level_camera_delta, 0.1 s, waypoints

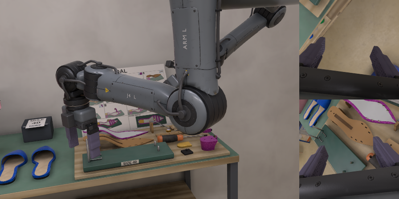R 4 327 1187, -76 65 5, 38 37 85, 94. L -209 352 856, 0 100 7, 71 5 -70, 94. Base. Camera 504, -2 25 97, 100 7 0

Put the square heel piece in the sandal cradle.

R548508464519464496500 L500500500 B500500500
